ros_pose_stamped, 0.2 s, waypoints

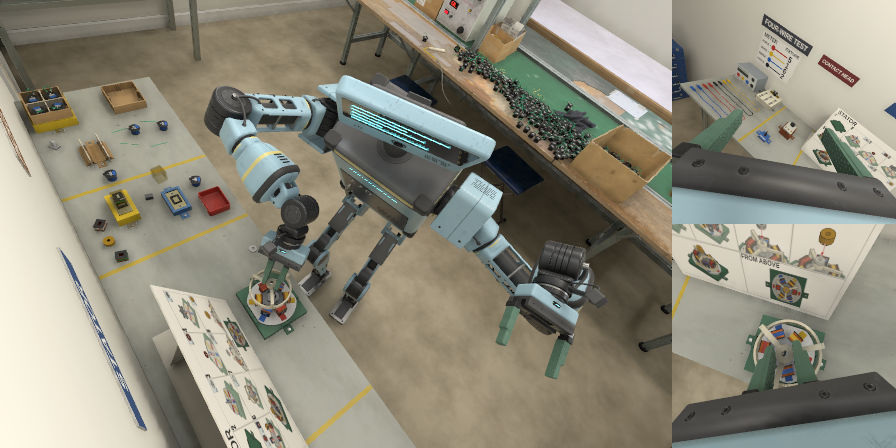R 538 -29 128, 48 13 -87, 27 -96 0, 24. L 426 478 388, 93 17 -32, 25 -94 22, 110. Base. Camera 878 191 968, -57 -20 -79, -59 77 23
right_pose: {position: {x: 0.5378, y: -0.0295, z: 0.1282}, orientation: {x: -0.957, y: -0.132, z: -0.255, w: 0.033}}
right_gripper: {position: 0.0240}
left_pose: {position: {x: 0.4264, y: 0.4780, z: 0.3877}, orientation: {x: 0.796, y: 0.167, z: 0.581, w: 0.015}}
left_gripper: {position: 0.1100}
base: {forward: 0.0000, left: 0.0000, turn_left: 0.000}

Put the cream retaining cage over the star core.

right_pose: {position: {x: 0.5381, y: -0.0201, z: 0.1122}, orientation: {x: -0.955, y: -0.144, z: -0.255, w: 0.037}}
right_gripper: {position: 0.0000}
left_pose: {position: {x: 0.4263, y: 0.4776, z: 0.3877}, orientation: {x: 0.796, y: 0.166, z: 0.582, w: 0.015}}
base: {forward: -0.0001, left: -0.0001, turn_left: 0.000}
